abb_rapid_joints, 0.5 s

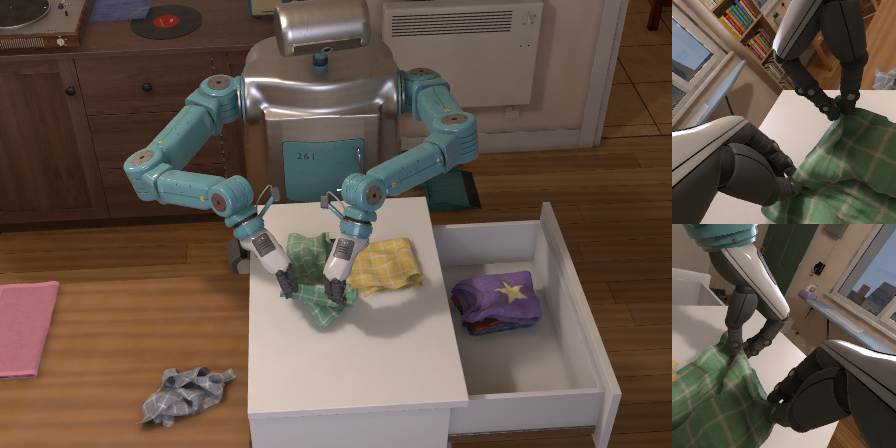R joints 96 33 -70 86 76 -63 33, 628 -85 290, -2 27 -96, 91 40 9, 0, tips 16 38 125, 22 52 126, 4 53 126. L joints 114 13 -97 68 85 -60 34, 648 13 279, -2 1 -100, -90 43 3, 0, tips 16 -39 125, 21 -53 125, 4 -49 127. Torso joints 241. Base. Camera 1980 -29 1600, -76 2 -65, 5 100 -2
T_ROB_R: MoveAbsJ [95.6,33.0,-69.8,85.8,75.9,-63.4,32.9], vmax, fine, tool0;
T_ROB_R: g_MoveTo 0.0;
T_ROB_R: Set_thumb [15.7,37.6,125.3];
T_ROB_R: Set_index [22.2,52.0,126.2];
T_ROB_R: Set_middle [3.7,52.6,125.5];
T_ROB_L: MoveAbsJ [114.1,12.7,-97.5,67.7,84.9,-60.4,34.0], vmax, fine, tool0;
T_ROB_L: g_MoveTo 0.0;
T_ROB_L: Set_thumb [15.9,-39.3,125.2];
T_ROB_L: Set_index [21.4,-53.4,125.3];
T_ROB_L: Set_middle [4.4,-49.3,126.6];
Set_torso [241.2];
Set_base [0.0,0.0,0.0];

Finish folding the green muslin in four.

T_ROB_R: Set_thumb [15.6,46.2,122.6];
T_ROB_R: Set_index [21.1,45.1,124.2];
T_ROB_R: Set_middle [4.1,49.8,125.0];
T_ROB_L: MoveAbsJ [113.9,12.8,-97.5,67.7,84.8,-60.3,34.0], vmax, fine, tool0;
T_ROB_L: Set_thumb [15.5,-47.3,122.8];
T_ROB_L: Set_index [21.0,-49.5,123.9];
T_ROB_L: Set_middle [4.7,-45.2,124.9];
Set_base [-0.1,0.0,0.0];
